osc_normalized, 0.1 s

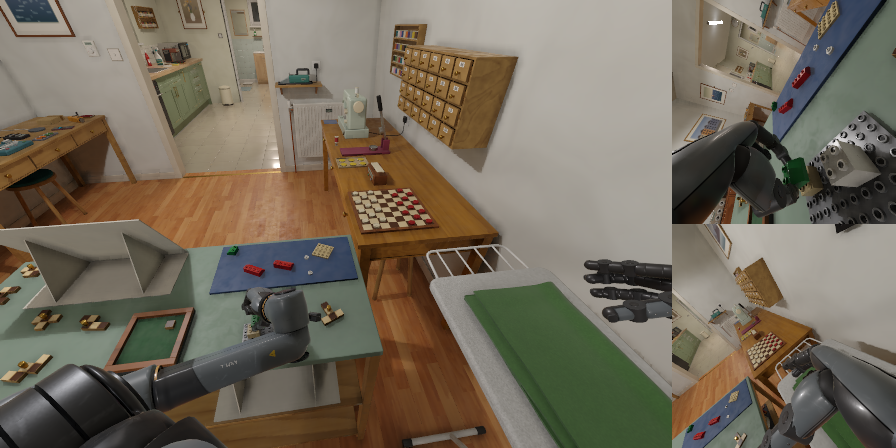R 506 -163 397, -2 88 -47, 96 -11 -25, 96, tips 17 -13 122, 29 106 124, 6 107 125, -18 107 121. L 369 428 65, -32 38 -87, -62 -78 -11, 14, tips 17 -25 123, 25 -65 124, 6 -45 63, -14 -43 57. Camera 126 43 683, 69 39 -60, 49 -87 0

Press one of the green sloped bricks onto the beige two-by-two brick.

[0.000, 0.000, 0.000, 0.000, 0.000, 0.000, -1.00, 0.000, 0.000, 0.000, 0.000, 0.000, 0.000, 0.000, 0.000, 0.000, 0.000, 0.000, 0.000, -0.002, -0.001, -0.027, 0.003, -0.006, 0.000, 0.99, 0.000, 0.000, 0.000, 0.000, 0.000, 0.000, 0.000, 0.000, 0.000, 0.000, 0.000, 0.000]
